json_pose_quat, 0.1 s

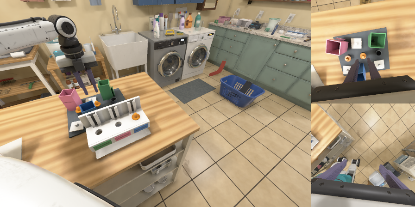R 359 -256 323, 0 0 -100, 0 -100 0, 128. L 449 490 126, 0 1 -100, 79 -62 -1, 33. Head 23 43. Camera 146 32 469, 67 28 -68, 39 -92 0
{"right": {"position": [0.359, -0.256, 0.323], "rotation": [0.000, -1.000, 0.000, 0.000], "gripper": 0.128}, "left": {"position": [0.449, 0.490, 0.126], "rotation": [0.003, -0.899, -0.438, 0.000], "gripper": 0.033}, "head": [0.398, 0.752]}

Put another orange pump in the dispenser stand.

{"left": {"position": [0.449, 0.490, 0.097], "rotation": [-0.001, -0.899, -0.438, 0.000]}, "head": [0.399, 0.752]}
